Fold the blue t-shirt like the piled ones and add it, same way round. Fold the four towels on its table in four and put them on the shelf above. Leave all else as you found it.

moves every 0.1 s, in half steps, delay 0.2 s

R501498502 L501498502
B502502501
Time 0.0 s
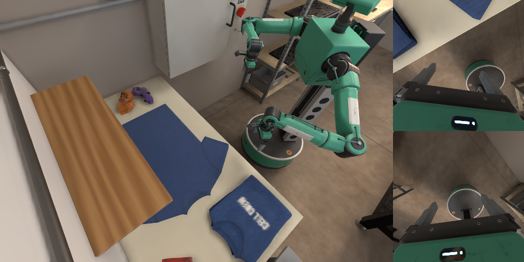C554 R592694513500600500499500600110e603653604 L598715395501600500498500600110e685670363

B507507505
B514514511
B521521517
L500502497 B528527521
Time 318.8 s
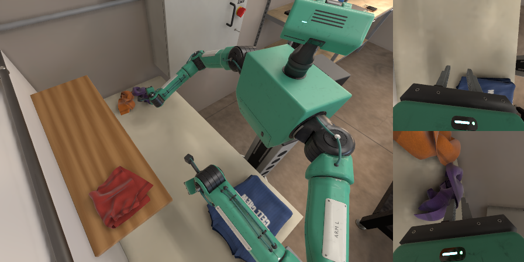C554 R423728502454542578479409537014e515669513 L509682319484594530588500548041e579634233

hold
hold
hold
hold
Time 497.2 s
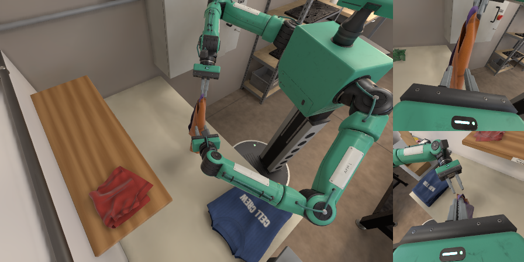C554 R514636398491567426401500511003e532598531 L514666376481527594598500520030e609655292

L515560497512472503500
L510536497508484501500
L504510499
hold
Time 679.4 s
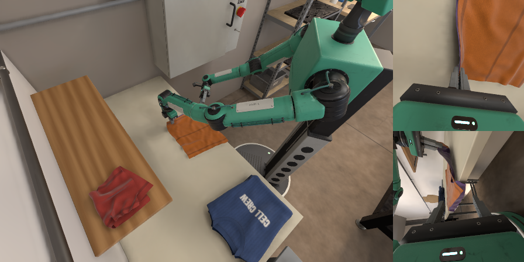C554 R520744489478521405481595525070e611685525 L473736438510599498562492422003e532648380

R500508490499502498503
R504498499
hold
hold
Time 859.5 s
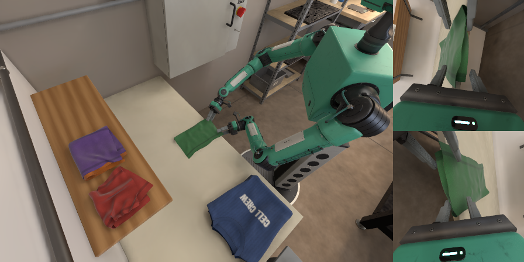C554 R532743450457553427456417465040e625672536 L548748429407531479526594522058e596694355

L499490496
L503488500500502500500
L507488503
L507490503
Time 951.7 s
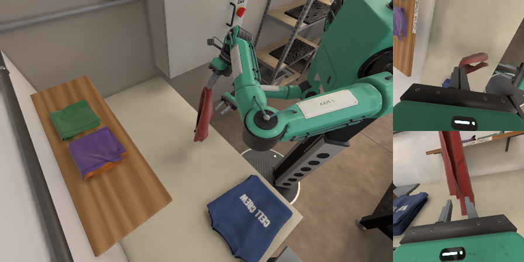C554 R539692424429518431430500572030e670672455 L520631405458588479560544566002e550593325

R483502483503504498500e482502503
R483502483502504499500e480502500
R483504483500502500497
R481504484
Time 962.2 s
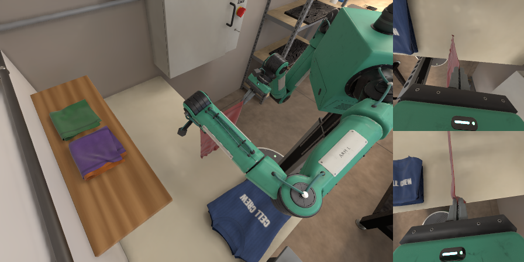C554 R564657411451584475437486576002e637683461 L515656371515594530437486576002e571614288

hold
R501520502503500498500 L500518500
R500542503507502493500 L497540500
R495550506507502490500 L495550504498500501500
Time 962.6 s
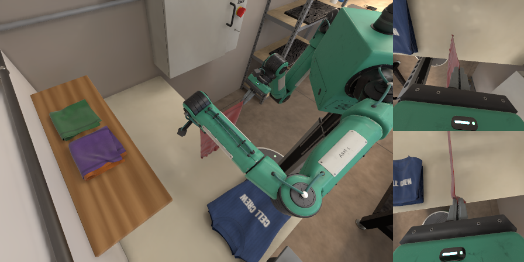C554 R564657411451584475437486576002e637683461 L515657371515594530437486576002e571614288

R491546511507502490500 L491546511
R486540522507502493500 L486540522
R482532530505502494500 L479532530498500504500
R477526536505500494500 L475524538
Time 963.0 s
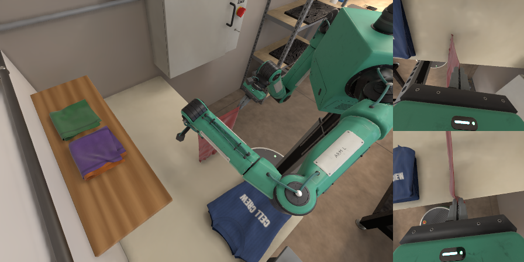C554 R561669413458589482437486577002e639684464 L512668373515594530437486576002e570619291

R474522536504500495500 L473520537
R474520536505502496500 L474520536497498502500
R476522535505502496500 L476520535
R476524535505502496500 L475522538499500506500
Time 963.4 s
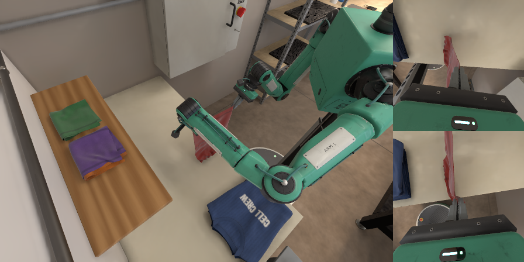C554 R555674420461591485437486576002e637684468 L506674380514595528437486576002e565622300

R476524535505500496500 L475524538
R474524536506500498500 L474524536499500506500
R474524536506502498500 L474524536499498506500
R474524536504502499500 L474524536499498506500
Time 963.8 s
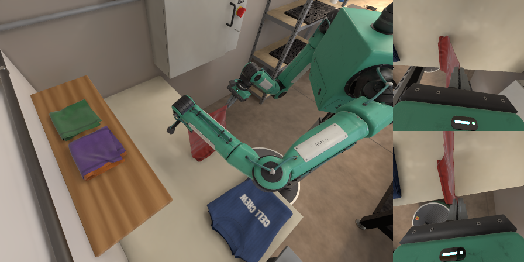C554 R549680428464593489437485576002e634683473 L500679388511595528438485577002e561624308

R474526536504500499500 L477524536501500504500
R475526538504500499500 L476524535499500506500e484504546
R477526536504500499500 L476526535499498506500e486504545
R476526535506500501500 L476526535502498506500e488510545
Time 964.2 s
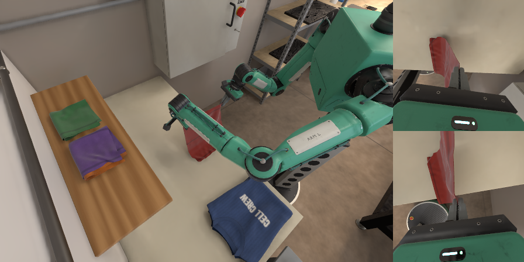C554 R543686435465593492437483576002e633682477 L494685395508596527438483576002e558626317

R477526534506502501500 L476528535504500505500e490512547
R477528534506502501500 L476528535504500505500
R476530532507500503500 L477528534504500505500
R476530532507500503500 L477528534504500505500
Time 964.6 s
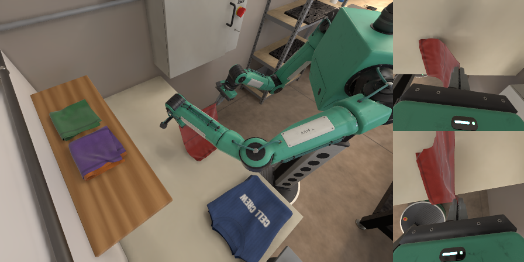C554 R537692442465594496438480576002e632682481 L488692402505596529438480576002e556628326

R477528534507500503500 L477528534502500506500
R477528534505500504500 L476528535503498508500
R476528535505500504500 L477528534505498506500
R476528535508500504500 L476528532507500507500
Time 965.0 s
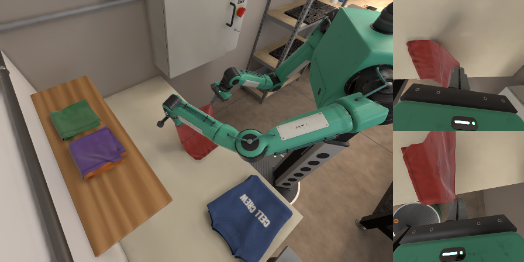C554 R532699449464593500438476575002e631681486 L482698409501595531438476575002e555630336

R476528532509502506500 L475528533507500510500
R476528532510502507500 L475528533507498510500
R476528532510500507500 L476526535509498509500
R477528534509500506500 L476528535509500509500
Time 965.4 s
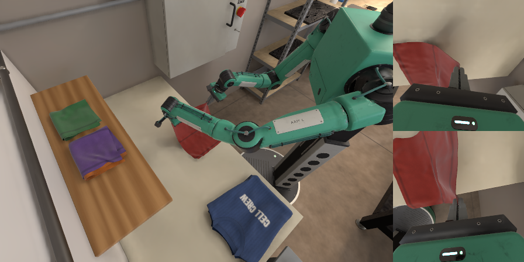C554 R527704455461592505440470574002e630681488 L477704416497593535440470574002e555632344

R478526531509500506500 L479526532506500508500
R487514519 L490514520
R497504507 L499502506
L503496498501500502500
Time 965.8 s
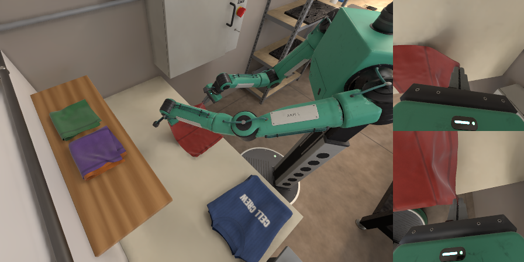C554 R521711462457590512441463571002e630680491 L472711423492591540441463572002e556633359

hold
hold
hold
hold
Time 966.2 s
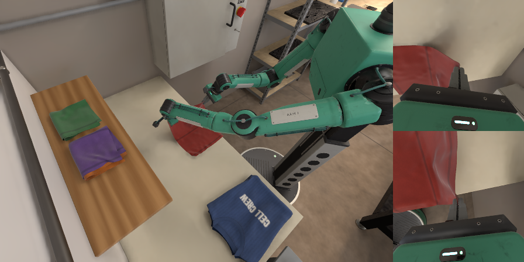C554 R521711462457590512441462571002e630680491 L471711423492591541441462572002e556633359

L504494499
L506494498
hold
hold
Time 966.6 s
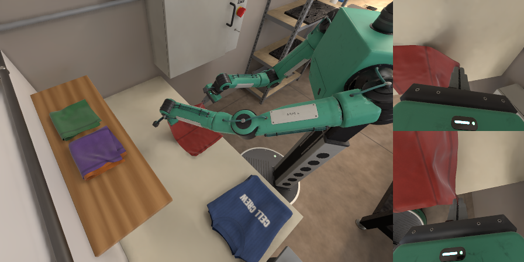C554 R521711462457590512441463572002e630680491 L471710423492591541441463572002e556633359

L504496499
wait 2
R512494486 L517494483
R525490472 L533490467
R531488465 L540492456502500499500
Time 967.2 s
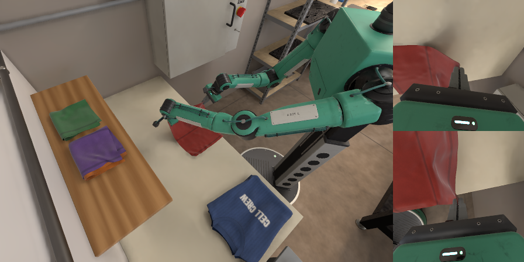C554 R522710462457590511441463572002e630680491 L472710422492591541441463572002e556634355

R531492465 L541494458e510510429
R531498468502500503500 L539500462504500499500
R531502471504500505500 L537500463507502503500
R532506469506500505500 L536504464510502503500
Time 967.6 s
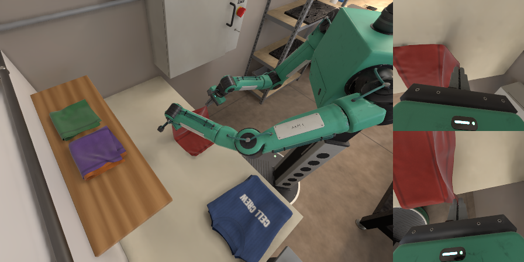C554 R528709454456589512441461571002e634682488 L481709413492590542441462571002e559637337

R532508469507500507500 L536508464510502503500
R532512469507500507500 L534512465510502503500
R531514471507500507500 L534514465510502503500
R531516471507500507500 L534516468511502505500
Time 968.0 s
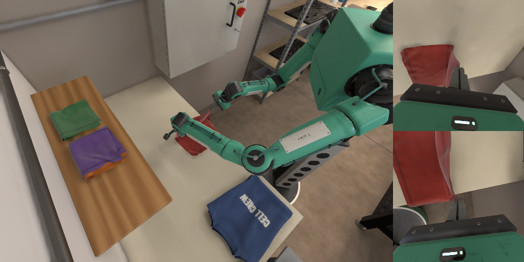C554 R534711448453587516443456569002e638683486 L487711406490588547443456570002e563641326

R529518472510500507500 L532520469512502506500
R529522472510500507500 L531522471512502506500
R528526475509500509500 L531524471512502506500
R527528476509500509500 L529528472512502506500
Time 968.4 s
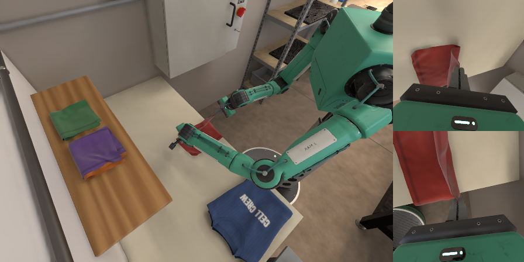C554 R541716441448582523446448566002e644686483 L494716398487583555446448566002e572646313

R525530477510500507500 L528530475512502506500e531518475
R524530478510500507500 L525532477512500506500e529516479
R523534481509500509500 L524534475510500507500e532520482
R523536481509500509500 L524536478509500509500
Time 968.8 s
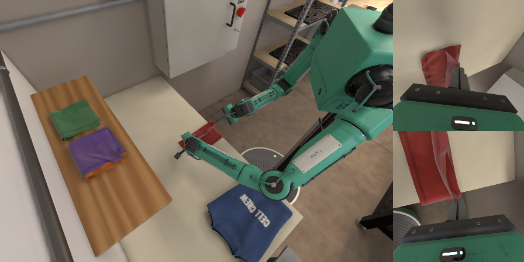C554 R546722436443577529449440562002e649687480 L500723392484577562449440562002e580650306

R520538480509500509500 L522536479509500509500
R519540482509500509500 L520540480510500507500
R517538486510500507500 L517538483509500506500
R511522492 L511522492505500504500
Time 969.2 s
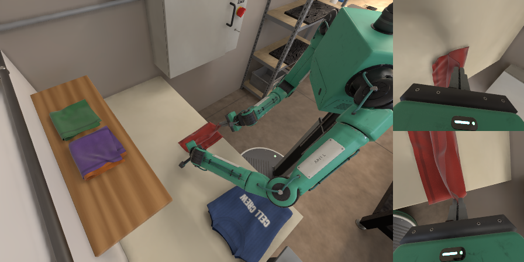C554 R550731432439572534453433558002e652687477 L504731387480571567453433557002e587655304

L506506498
R501498502
hold
hold
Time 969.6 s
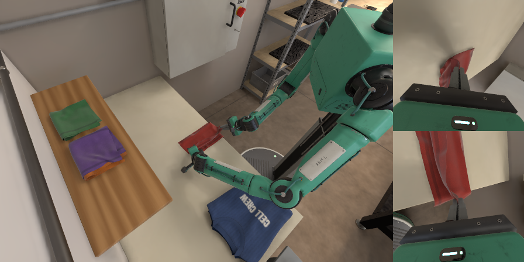C554 R551734430438570536454431556002e652687476 L506734386479569569454430556002e590658304

hold
L500496503
hold
hold
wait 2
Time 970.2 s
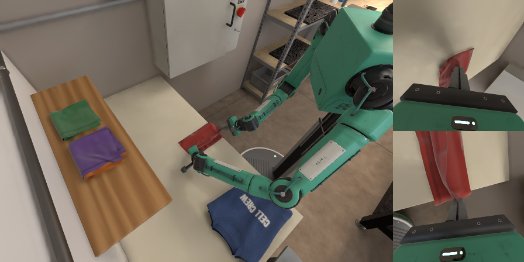C554 R551734431438570536454431556002e652687476 L505734386479569569454431556002e590658304

hold
R508502497501500502500 L506500495501500502500
R511504492502500503500 L510504490502498503500
R515506489504500502500 L513508488502498506500
R513508491504502502500 L513508488
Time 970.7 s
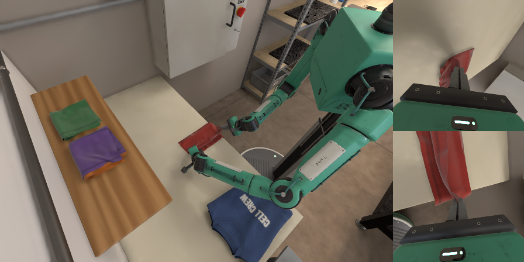C554 R552734430437569536455430555002e653687475 L506735385478568569455430555002e591658303

R511512492505502504500 L512510489502500503500
R510514493505500504500 L509512491505500504500
R510514493 L508516494505500504500
R508512494502500503500 L506514495504498505500
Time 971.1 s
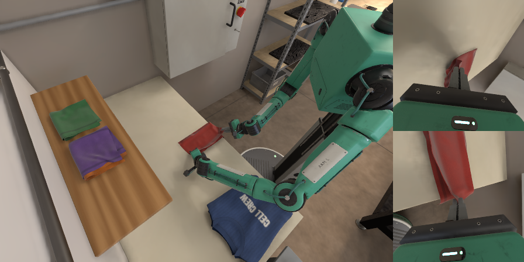C554 R554737428436566539457427553002e654688473 L508738383476566571457427553002e594660302

R506508498
hold
hold
L503498500
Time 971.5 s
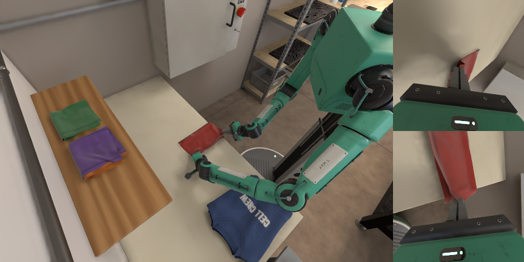C554 R555739427435565540458426552002e654688472 L509740382474564572458425551002e596662303

hold
R500494503 L501492504499500498500
R494476509498500497500 L494476512495502496500
R487460517493500493500 L487460519493502493500
R482454520490498493500 L484452522491500491500
R482456523491498494500 L485454523490500493500
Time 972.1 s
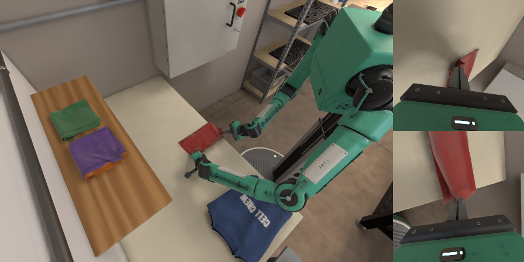C554 R554736428436566539456427553002e654688473 L508737383475567570457427553002e593659302

R482456523491500494500 L482454523491500494500e458468503
R481458521491500494500 L482456523493500493500
R479458522493500493500 L482456526490500493500
R480460524491500491500 L481460528489500491500
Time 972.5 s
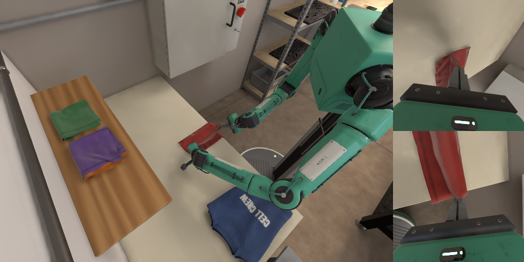C554 R550728431439572534453433557002e652687476 L504729387479572566453433557002e587654302

R482462526490500493500 L478460528490500493500
R480462527490500493500 L478460528490500493500
R480464527490500493500 L478462528490500493500
R478466528490500493500 L478464531488500494500
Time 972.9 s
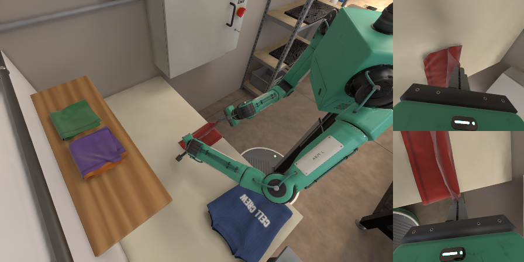C554 R545719437444578528448441562002e648687479 L499719393484578560449441562002e577648307

R477472529490500493500 L476470532488500494500
R473474532489500491500 L473472537488500494500
R471478535491500491500 L471478535488498494500
R471480538491500491500 L471480538488498494500
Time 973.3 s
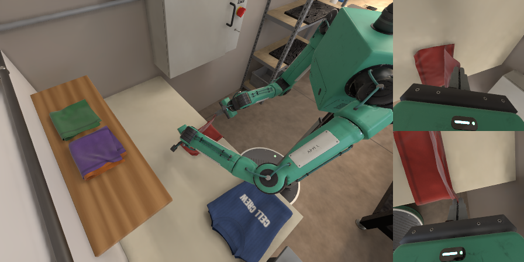C554 R540713442448582523446448566002e645686481 L494713399487583555446448566002e571644312

R473486537490502493500 L471484538489498495500
R471488535491500494500 L471486538490498497500
R470492537494500495500 L471490538490498497500
R469496539495500496500 L469496539490500497500
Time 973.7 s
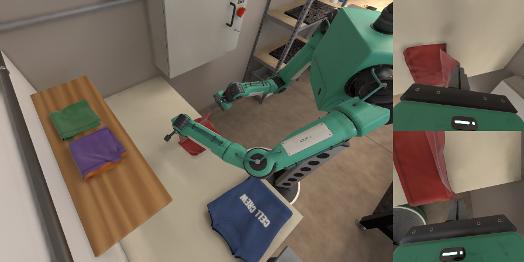C554 R534709449454587517443456569002e639684484 L487710407491588547443456570002e564641324

R471504538495500496500 L468504541
R470512537 L468510541496498501500
R470518537 L471516538
R478518531 L476516532
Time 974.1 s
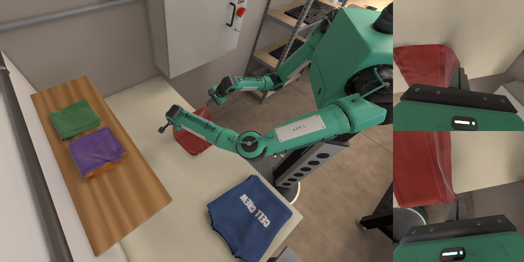C554 R526709458457589512441462571002e633681488 L478710416493590542442462572002e558637345

R488508518 L490508517498500501500
L501500504
hold
R503498498499500498500 L503496498
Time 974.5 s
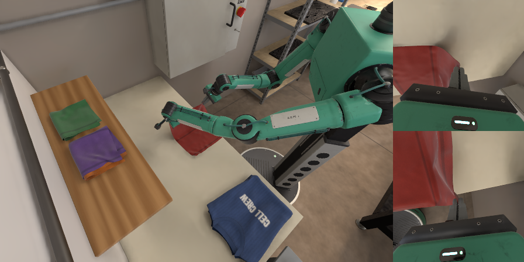C554 R521712463457589512441462571002e631681489 L474713421492591541441463572002e557635355

hold
hold
hold
hold
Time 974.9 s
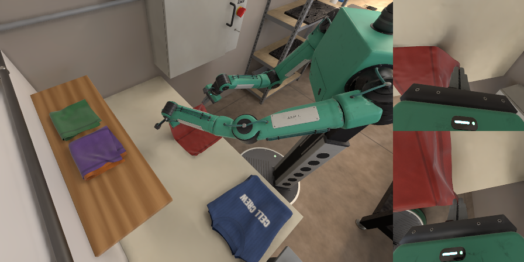C554 R521712463458590512441463571002e631680489 L474713421492591541441463572002e557635355

hold
hold
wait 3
R514498485 L517496486
R526498471498500501500 L529496469
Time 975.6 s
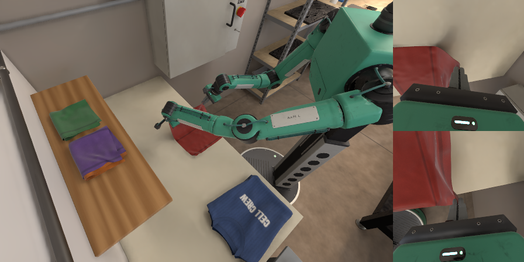C554 R521712463458590512441463571002e631680489 L474713421492591541441463572002e557635355

R532498462 L534496458502500499500e508510433
R532496462501500502500 L534496461e508506440
R531500468502500503500 L531498465506500501500
R529502472504500505500 L534504468507502503500
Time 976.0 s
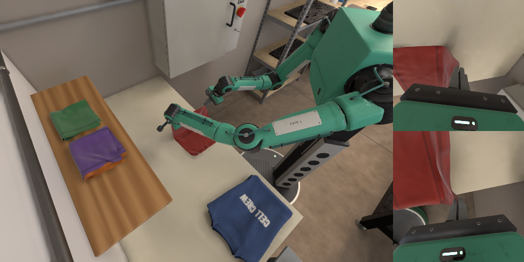C554 R526712457457590511441463572002e635682487 L479712415492591541441462572002e558638340

R529506472506500505500 L532506469510502503500
R528510470507500507500 L531508471510502503500
R529514472507500507500 L531512468510500503500
R527514473509500506500 L531514471511502505500
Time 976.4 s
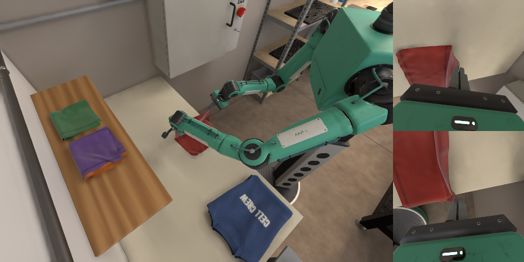C554 R532713451454587515443458570002e640684484 L485714408491588546443457570002e563642327

R527514473509500506500 L529516472511502505500
R527518476509500509500 L527518473511502505500
R525520477509500509500 L528520475512502506500
R526522478509500509500 L530522476512502506500
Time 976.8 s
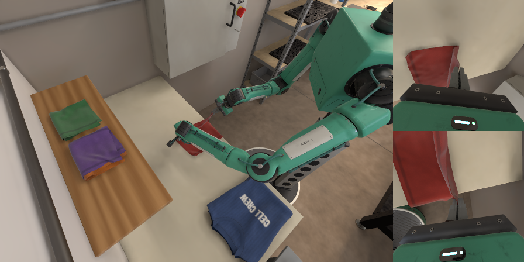C554 R538717445450584520445451567002e645686481 L491717402488584552445451567002e570646317

R524524478509500509500 L525522477512502506500
R524526478510500507500 L524526475512500506500
R522526479510500507500 L524526478510500507500e528516477
R520528480509500509500 L524528478509500509500
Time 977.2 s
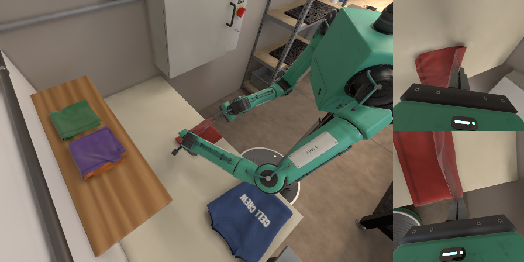C554 R543722440445579526448443563002e650687479 L497722396486579560448442563002e578651311

R522530482509500509500 L522530479509500509500
R522532482510500507500e507500493 L523532481509500509500
R520532483510500507500 L519532482509498509500
R515530487507500507500 L517530483507498507500
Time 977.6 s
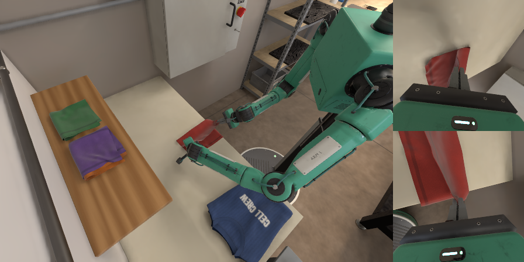C554 R547729435440574532452435559002e653687477 L501729391481573565452435559002e584655307

R511520492504500505500 L512518489
L505504496502500503500
hold
hold
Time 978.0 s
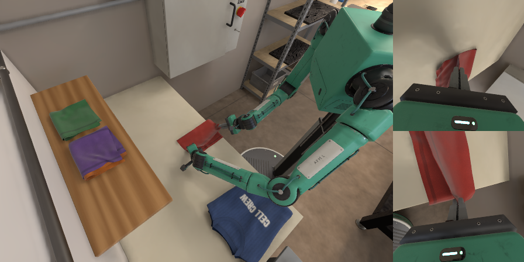C554 R549734433437569535455431556002e653688475 L504734388478570568454431556002e588658306

hold
hold
R506502495503500500500 L505500496
R511504492504500502500 L510504493501500502500
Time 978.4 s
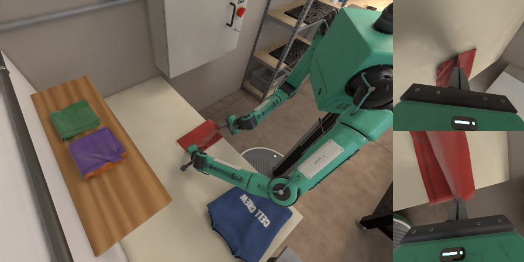C554 R549734433437569535455431556002e653688475 L504735388477569568454430555002e589658306

R515506489506502501500 L512508489502500503500
R513508491506502501500 L512508489502500503500
R512510489504502502500 L510508490504500502500
R511512492504500502500 L509510491505500504500
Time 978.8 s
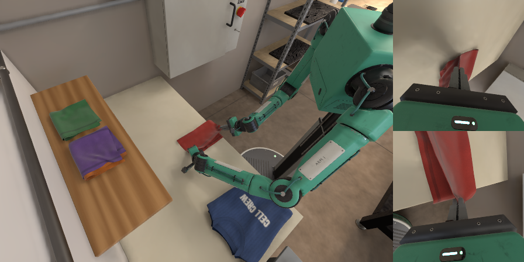C554 R551736430437568538455428554002e654688473 L506736386476568569456429554002e591659305

R510512493504500505500 L510512493
R508510494504500505500 L510512493502500503500
R506506495
hold
